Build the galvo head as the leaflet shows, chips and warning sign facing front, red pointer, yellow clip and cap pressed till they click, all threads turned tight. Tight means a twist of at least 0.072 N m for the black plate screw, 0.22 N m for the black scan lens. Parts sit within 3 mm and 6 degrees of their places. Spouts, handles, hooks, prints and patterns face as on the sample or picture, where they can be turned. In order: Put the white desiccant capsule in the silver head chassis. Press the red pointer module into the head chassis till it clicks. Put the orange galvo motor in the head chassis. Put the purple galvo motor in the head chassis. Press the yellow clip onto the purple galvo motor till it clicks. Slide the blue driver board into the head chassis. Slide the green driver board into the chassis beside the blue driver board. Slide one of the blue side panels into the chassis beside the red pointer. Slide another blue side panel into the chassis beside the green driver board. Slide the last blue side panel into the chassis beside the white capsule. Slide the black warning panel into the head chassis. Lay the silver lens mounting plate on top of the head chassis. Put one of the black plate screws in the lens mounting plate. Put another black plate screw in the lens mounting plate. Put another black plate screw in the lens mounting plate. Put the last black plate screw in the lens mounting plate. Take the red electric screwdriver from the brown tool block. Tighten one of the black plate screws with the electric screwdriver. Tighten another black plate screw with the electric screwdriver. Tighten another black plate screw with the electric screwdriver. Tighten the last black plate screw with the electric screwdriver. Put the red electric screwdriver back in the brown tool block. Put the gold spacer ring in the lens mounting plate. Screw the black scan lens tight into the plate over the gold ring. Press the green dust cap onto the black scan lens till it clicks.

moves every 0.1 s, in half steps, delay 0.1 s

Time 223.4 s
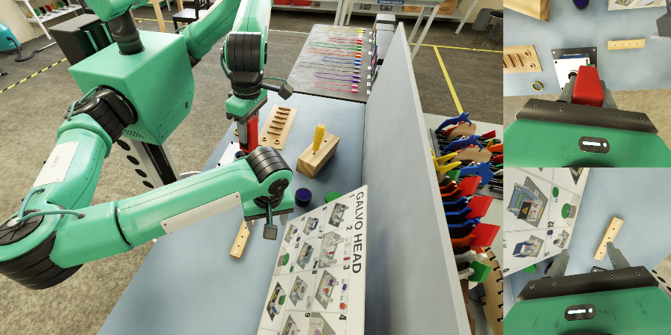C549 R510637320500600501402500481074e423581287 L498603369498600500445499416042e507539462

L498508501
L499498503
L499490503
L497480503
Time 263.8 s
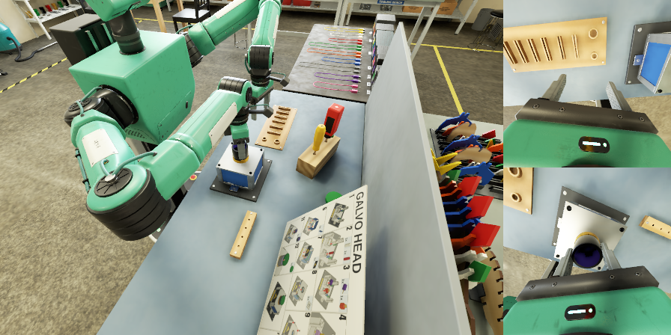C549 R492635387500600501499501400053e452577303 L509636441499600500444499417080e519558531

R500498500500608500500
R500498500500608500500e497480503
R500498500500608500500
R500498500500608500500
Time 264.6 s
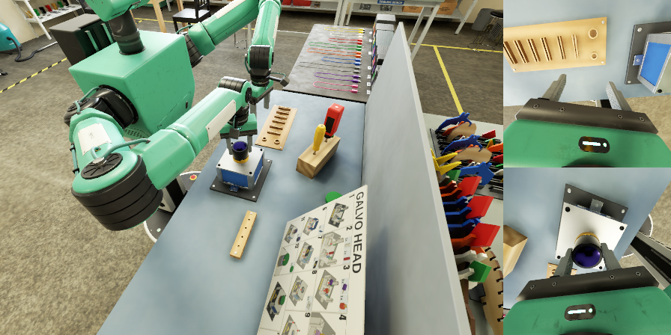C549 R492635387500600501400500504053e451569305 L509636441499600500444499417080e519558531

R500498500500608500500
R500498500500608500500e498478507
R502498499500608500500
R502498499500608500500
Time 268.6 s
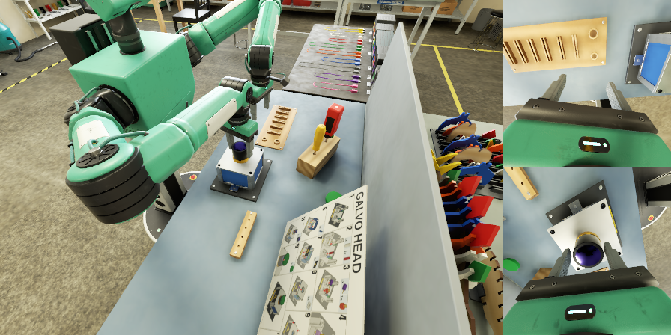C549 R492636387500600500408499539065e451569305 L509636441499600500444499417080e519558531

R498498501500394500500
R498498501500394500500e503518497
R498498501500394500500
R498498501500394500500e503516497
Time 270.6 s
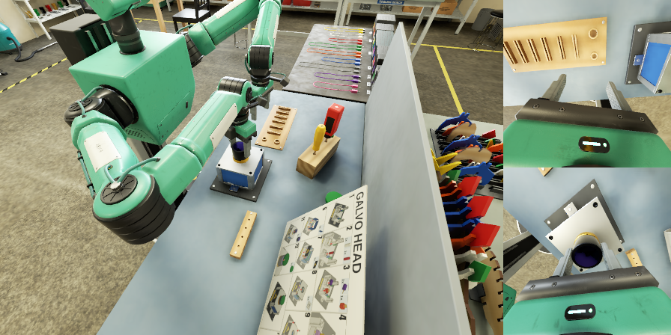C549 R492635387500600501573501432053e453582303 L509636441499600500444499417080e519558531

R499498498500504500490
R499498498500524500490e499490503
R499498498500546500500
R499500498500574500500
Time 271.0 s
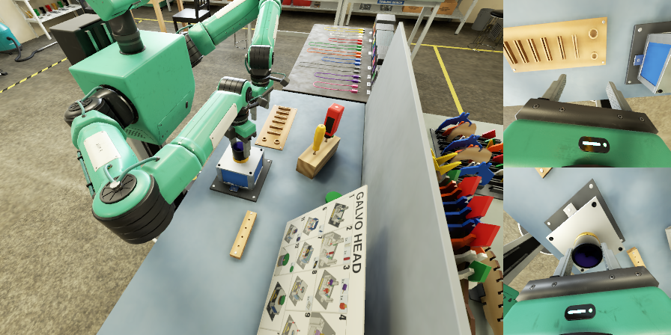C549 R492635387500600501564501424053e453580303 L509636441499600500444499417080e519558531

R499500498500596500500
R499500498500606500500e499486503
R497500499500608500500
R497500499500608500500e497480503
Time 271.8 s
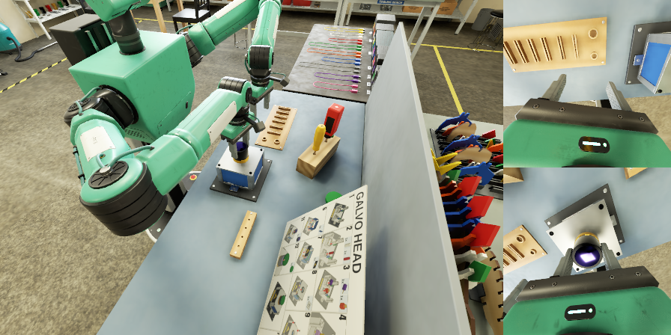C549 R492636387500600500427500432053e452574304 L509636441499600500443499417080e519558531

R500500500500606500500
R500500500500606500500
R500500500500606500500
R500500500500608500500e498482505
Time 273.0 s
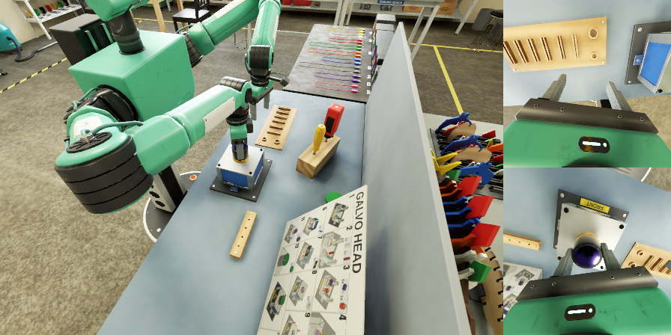C549 R491636387499600501509499600053e449560307 L509636441499600500444499417080e519558531

R503500497499606498500e497478510
R503500497499606498500
R503500497499606498500
R503500497499606498500e497472514
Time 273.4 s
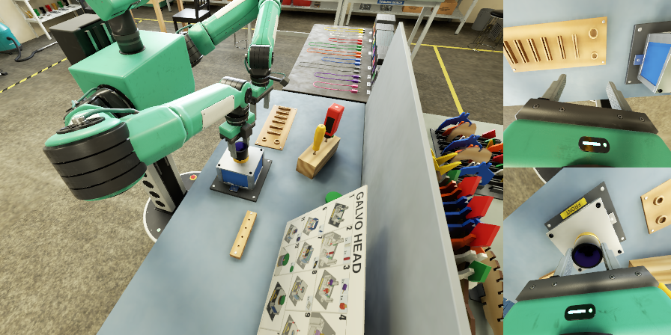C549 R491636388500600501583500555053e448556309 L509636441499600500444499417080e519558531

R502500495499604498500
R502500495500586500500
R501500496498560501500
R501500496498532501500
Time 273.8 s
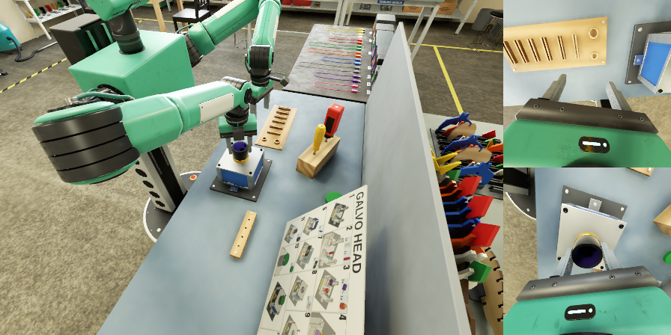C549 R491636388500600501600500499053e447551311 L509636441499600500444499417080e519558531

hold
hold
R501500496498500501512
hold
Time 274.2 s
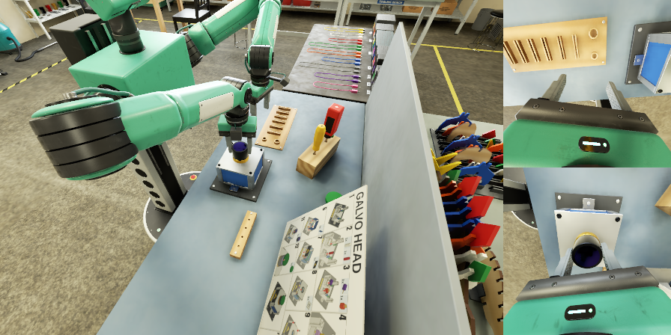C549 R492636388500600501599500490055e447550311 L509636441499600500444499417080e519558531

hold
hold
R496496501499496498500
R498498501500478500500
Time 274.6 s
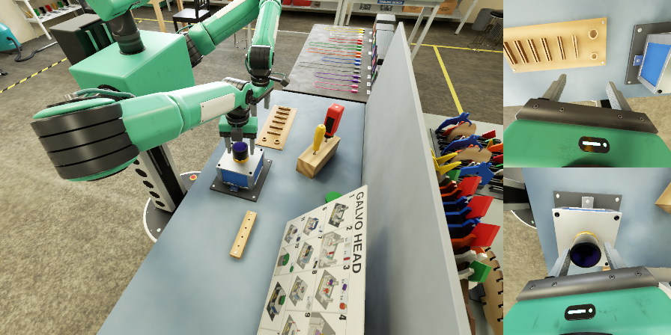C549 R492636387500600501600500490065e447550311 L509636441499600500444499417080e519558531

R498498501500454500500
R498500501500428500500e504518492
R498500501500408500500
R498498501500398500500
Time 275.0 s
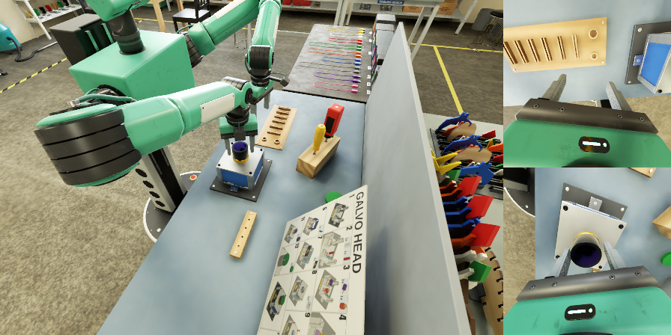C549 R492636387500600501595500532065e448554310 L509636441499600500444499417080e519558531

R498498501500396500500e507526489
R497498499500396500500
R498498501500396500500
R496500501500396500500e506522494
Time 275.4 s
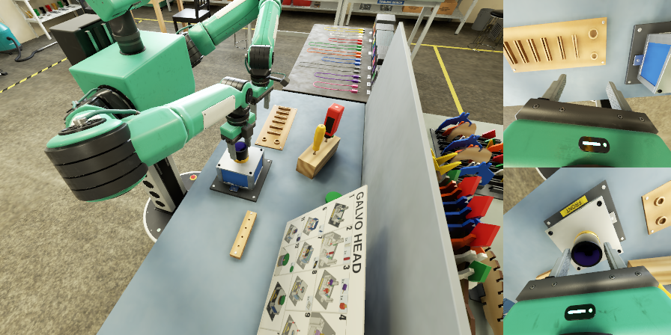C549 R492636387500600501545500589065e449560307 L509636441499600500444499417080e519558531

R498500501500396500500
R498498501500396500500
R498498501500396500500e506524494
R497500499500396500500
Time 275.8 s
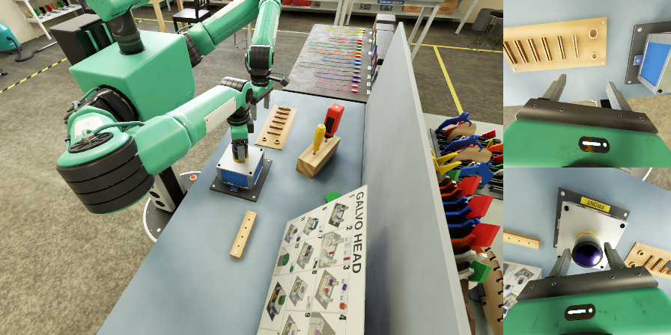C549 R492636387500600500459500591065e450564306 L509636441499600500444499417080e519558531

R498498501500396500500
R498498501500396500500e505520496
R498498501500398500500
R496500501500398500500e503518497
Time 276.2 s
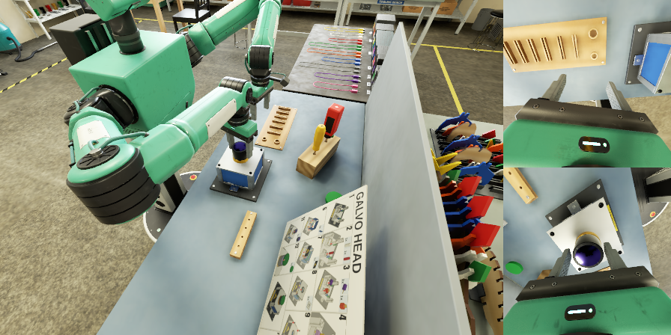C549 R492636387500600500410500544065e451569305 L509636441499600500444499417080e519558531

R498500501500396500500
R498498501500396500500
R498498501500400500500e506518500
R498500501500418500500
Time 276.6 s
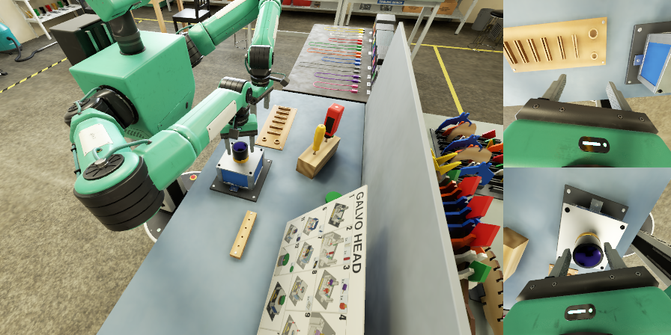C549 R492636387500600500408500460065e452573304 L509636441499600500444499417080e519558531

R498498501500440500500
R498498501500468500500
hold
hold
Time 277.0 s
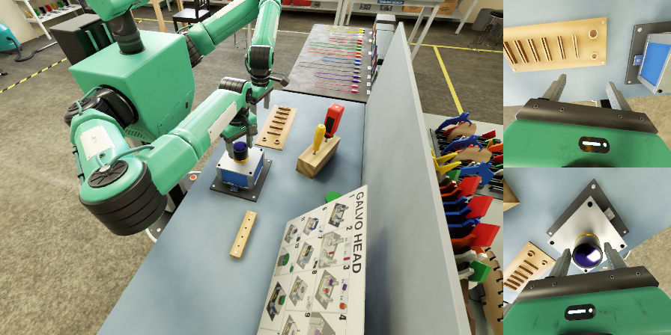C549 R492636387500600501423501436065e452574304 L509636441499600500444499417080e519558531

R498500501500500500460
R498500501500500500460
R498498501500500500460
R498498501500500500490
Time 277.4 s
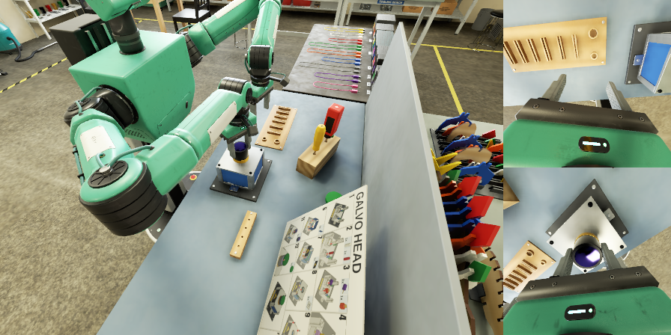C549 R492636387500600500423500436053e452574304 L509636441499600500444499417080e519558531

R498498501500504500490
R498498501500522500490 L498498501
R498498501500546500500e499488503
R499498503500574500500
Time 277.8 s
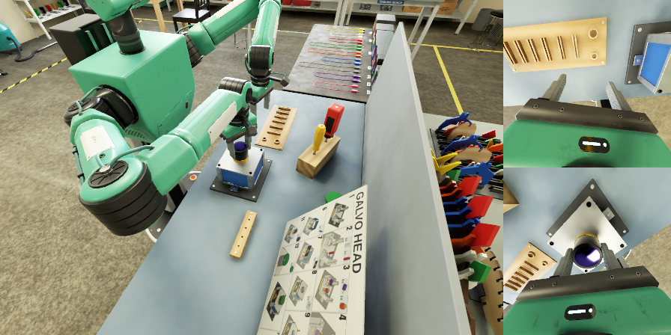C549 R492636387500600500416500445053e452573304 L509636441499600500444499417080e519558531

R499498503500592500500
R499498503500602500500e499486504
R501498502500604500500
R501498502500604500500e498480505
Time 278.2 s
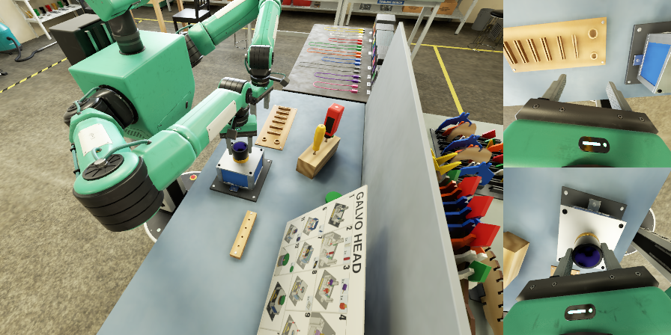C549 R491636387500600501402500521053e451570304 L509636441499600500444499417080e519558531

R501498502500604500500
R503498501500604500500
R503498501500604500500e498480507
R503498501500606500500
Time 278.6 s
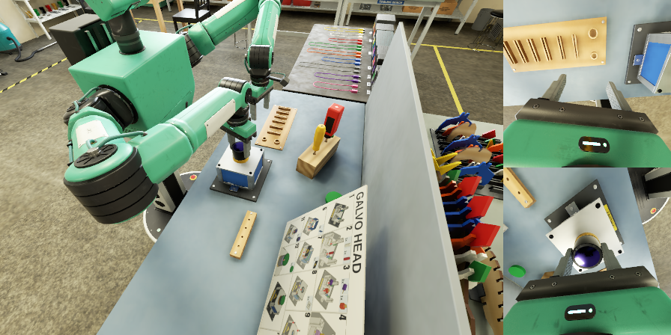C549 R491636387500600501438499578053e450565306 L509636441499600500444499417080e519558531

R502498499500606500500
R504498499500604500500
R504498499500604500500e497476510
R504498499500604500500
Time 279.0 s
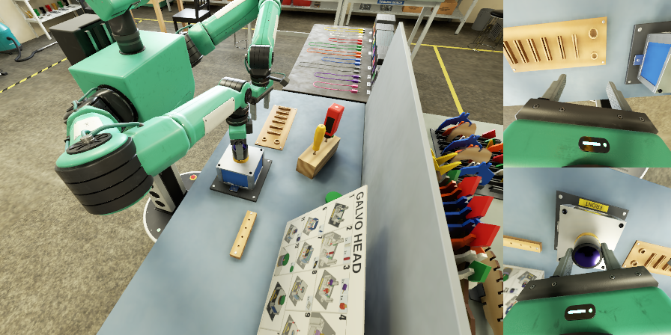C549 R491636387500600501522499598053e449561307 L509636441499600500444499417080e519558531

R503498497500604500500
R503498497500604500500
R503498497500604500500e496472512
R503498497500606500500
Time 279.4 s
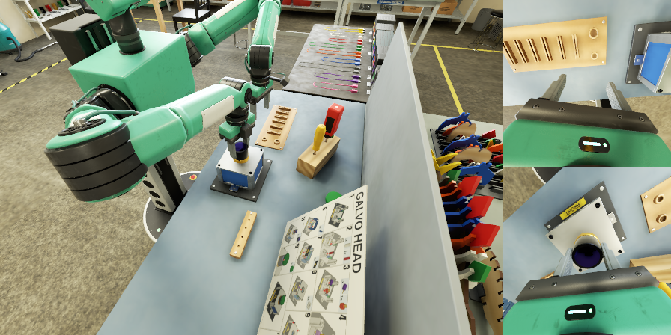C549 R491636388500600501578499562053e448555309 L509636441499600500444499417080e519558531

R502498495500604500500
R501498496500588500500
R500498500497566499500
R501498502498542501500
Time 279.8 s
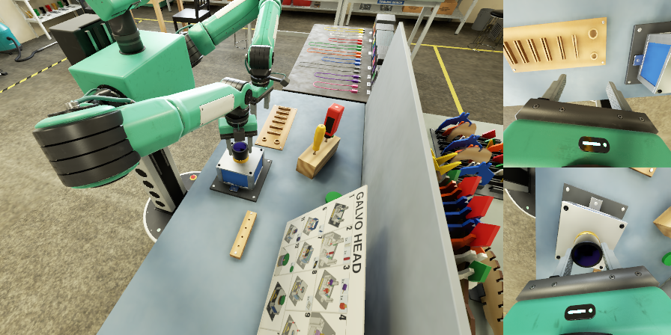C549 R491636387500600501600500498054e447551311 L509636441499600500444499417080e519558531

hold
hold
R503498501502504499513
hold
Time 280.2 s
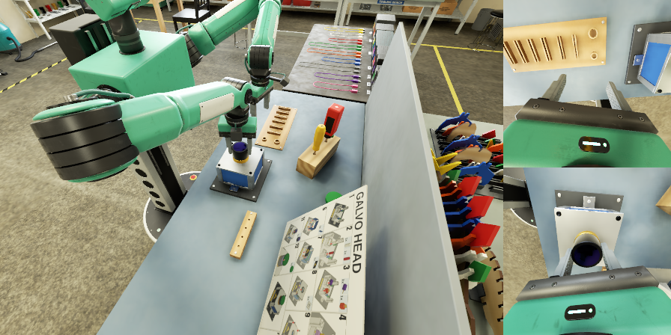C549 R492636387500600501600500491065e447551311 L509636441499600500443499417080e519558531

R498498501
hold
hold
R498488501
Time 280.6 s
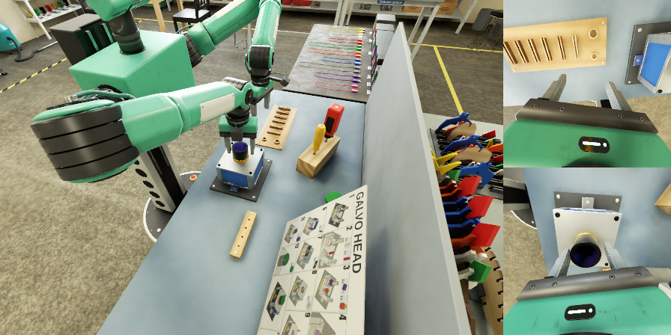C549 R492636387500600501600500490066e447551311 L509636441499600500444499417080e519558531

R498476501
R498464501
R497456499
R501466497
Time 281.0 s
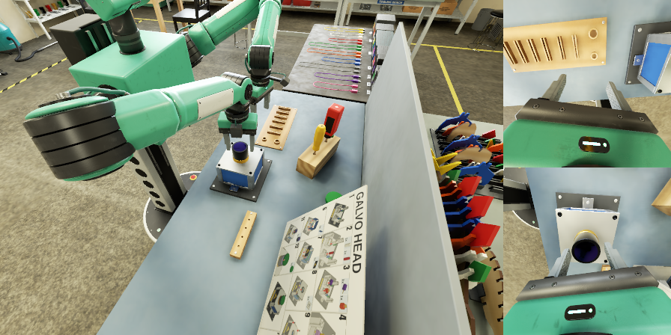C549 R492629387500600501600500490066e445548311 L509636441499600500444499417080e519558531

R511482496
R534494488500496500500e509500507
R555498480500492500500e515508507
R575500471499492498500
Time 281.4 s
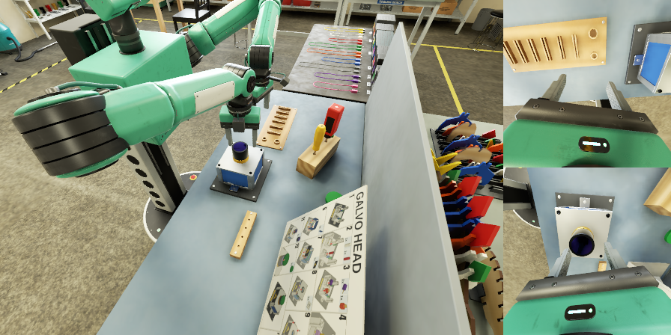C549 R497627385500600501600500492066e446548312 L509636441499600500444499417080e519558531

R590500465499490498500
R597504463500490500500
R600510464500490500514
R596524465499490498500
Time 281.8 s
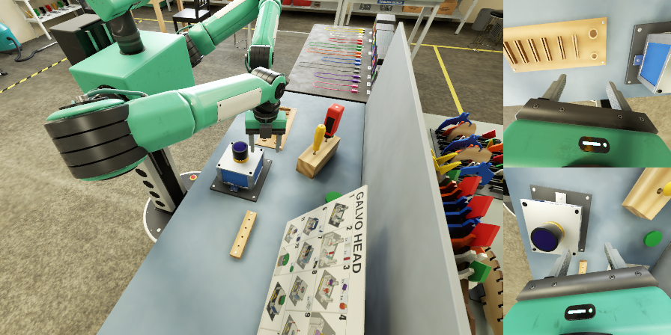C549 R517628377499600501600501499066e453554314 L509636441499600500444499417080e519558531

R591536465499490496500
R590548465499490498500
R586556467499490498500
R585558469499490498500e550548533
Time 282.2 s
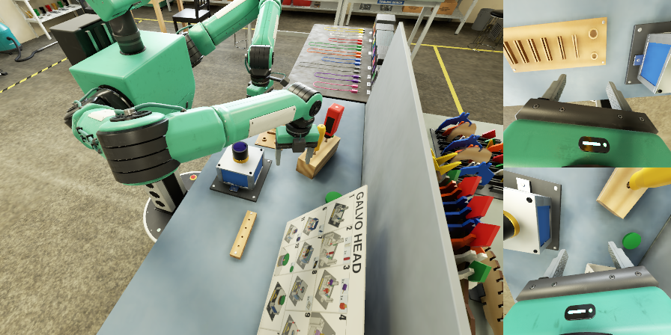C549 R538637370499600501600501507080e463564319 L509636441499600500444499417080e519558531

R583558470499492498500
R585560469499492496500
R582560468499490496500
R578556470499492498500
